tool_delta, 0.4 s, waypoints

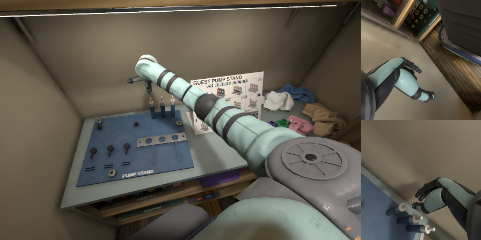R -152 450 612, 0 100 0, -17 0 98, 12, tips 13 27 105, 20 51 105, 6 52 106. L -287 871 -236, 5 85 -53, 41 -50 -76, 39, tips 13 -4 104, 12 -75 105, 6 -36 62. Base. Head -31 46. Camera 1482, 1 74 67, 100 -2 0

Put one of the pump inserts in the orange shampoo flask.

R499499504500500500501t500500500m500500500 L500500500500500500501i500500500m500500500 B500500500
